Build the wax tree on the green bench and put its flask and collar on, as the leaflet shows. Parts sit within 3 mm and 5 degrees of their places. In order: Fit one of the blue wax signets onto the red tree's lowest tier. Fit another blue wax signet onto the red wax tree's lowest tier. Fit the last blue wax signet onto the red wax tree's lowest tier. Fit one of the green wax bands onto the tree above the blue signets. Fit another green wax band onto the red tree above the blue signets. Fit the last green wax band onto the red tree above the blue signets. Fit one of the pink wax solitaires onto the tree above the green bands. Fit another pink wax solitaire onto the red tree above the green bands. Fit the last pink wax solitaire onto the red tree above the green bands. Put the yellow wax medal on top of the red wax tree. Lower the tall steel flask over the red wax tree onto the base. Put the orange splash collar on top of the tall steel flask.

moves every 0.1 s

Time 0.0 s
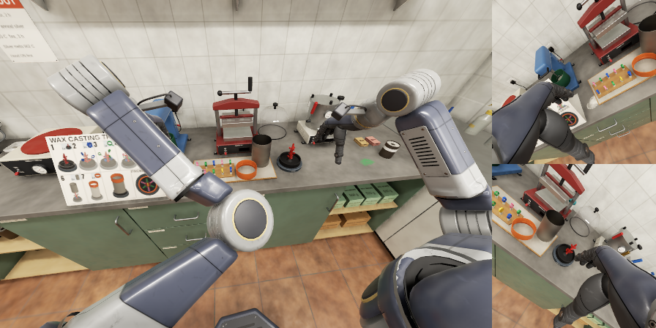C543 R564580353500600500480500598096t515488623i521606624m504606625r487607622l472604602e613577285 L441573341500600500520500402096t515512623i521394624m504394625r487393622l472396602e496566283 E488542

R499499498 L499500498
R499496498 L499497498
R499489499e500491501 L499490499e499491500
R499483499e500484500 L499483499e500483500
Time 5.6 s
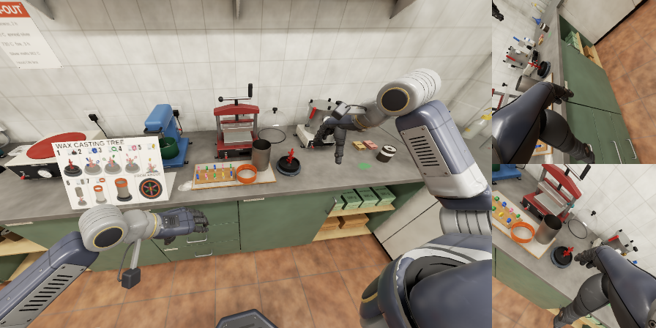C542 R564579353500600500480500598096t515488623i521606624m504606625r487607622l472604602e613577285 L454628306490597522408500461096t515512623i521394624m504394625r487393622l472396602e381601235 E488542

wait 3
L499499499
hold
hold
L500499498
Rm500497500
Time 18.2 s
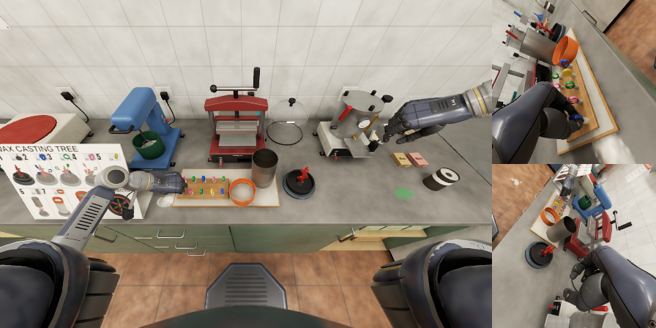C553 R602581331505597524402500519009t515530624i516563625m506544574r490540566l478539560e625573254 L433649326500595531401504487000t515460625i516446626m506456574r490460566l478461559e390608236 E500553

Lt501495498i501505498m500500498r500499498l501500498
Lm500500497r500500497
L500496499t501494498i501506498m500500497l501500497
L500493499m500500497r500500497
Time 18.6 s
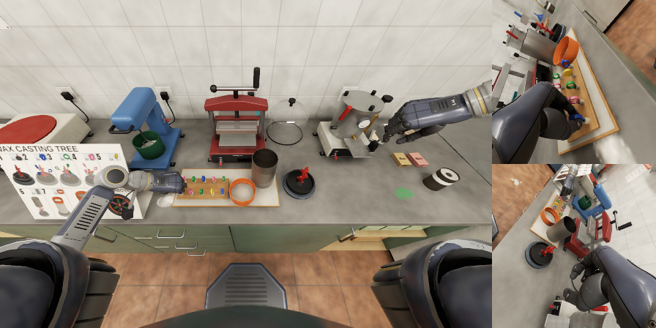C553 R602581331505597524402500519009t515530624i516563625m506544574r490540566l478539560e625573254 L433648326500595531401504487000t515459624i517447625m506456571r490460563l479461557e390608236 E500553

L499489499m500500497l500500498
L499485498m500500497r500499498l500499498
L500479498e492491504
L500474499e490488506
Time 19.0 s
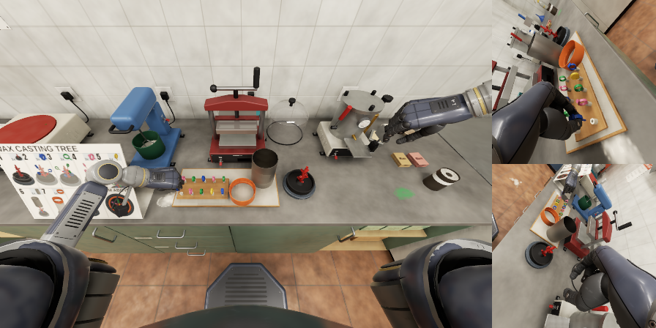C553 R602581331505597524402500519009t515530624i516563625m506544574r490540566l478539560e625573254 L433640326500595531401504487000t515459624i516447625m506456568r490459561l479460555e388605237 E500553

L500474499i501505499m500500499r500499498l500500499e491489506
L500478499e494491505
L500487499e497495503
hold
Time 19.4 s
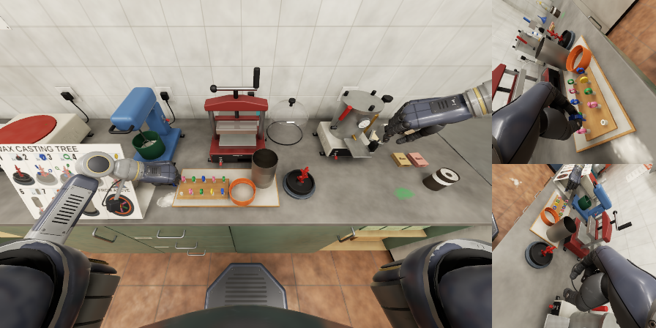C553 R602581331505597524402500519009t515530624i516563625m506544574r490540566l478539560e625573254 L433633326500595531401504487000t515459624i517447626m506456567r490459559l478460554e385601239 E500553

hold
hold
L508499499501500500500
L519498498502500500500
L532497498503500500500
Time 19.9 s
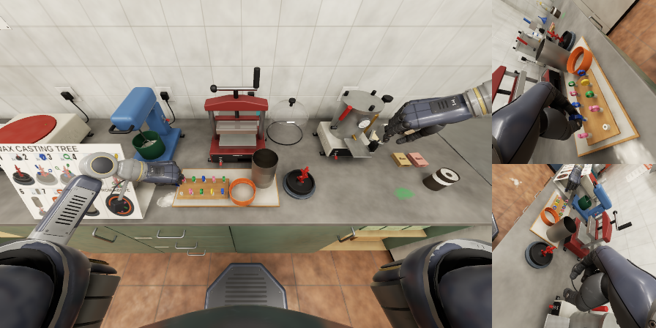C553 R602581331505597524402500519009t515530624i516563625m506544574r490540566l478539560e625573254 L437632326500595532401504487000t515459624i517447626m506456567r490459559l478460554e386602239 E500553

L543496497504500500500e504506512
L553496496505500500500e505507517
L560495496506500499500
L562494496506500499500
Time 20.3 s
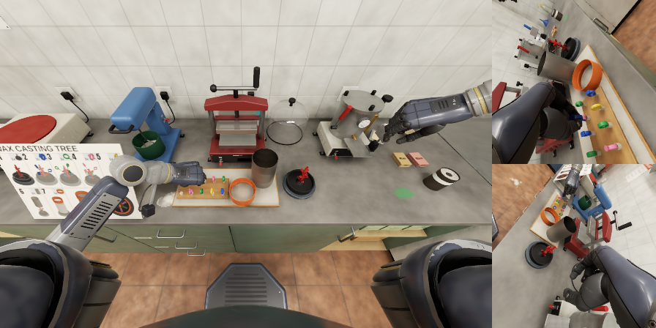C553 R602581331505597524402500519009t515530624i516563625m506544574r490540566l478539560e625573254 L460630325500592539401505487000t515459624i517447626m506456567r490459559l478460554e389606247 E500553

L562494496506500500500
L562494496506500500500
L562495496506500499500
L561495496506500499500
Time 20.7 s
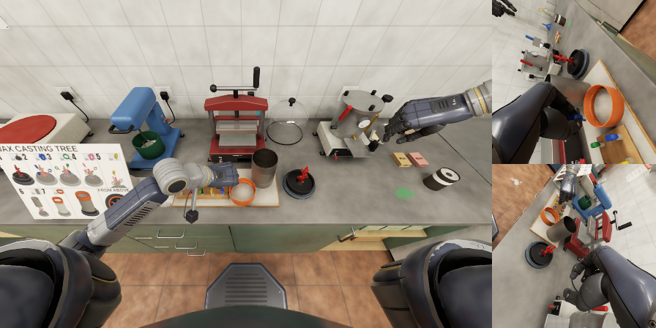C553 R602581331505597524402500519009t515530624i516563625m506544574r490540566l478539560e625573254 L488628324500588547401506488000t515459624i517447626m506456567r490459559l478460554e399612265 E500553

L561496496506500500500
L561499496510500500500
L562503496514500500500
L561506496517500500500
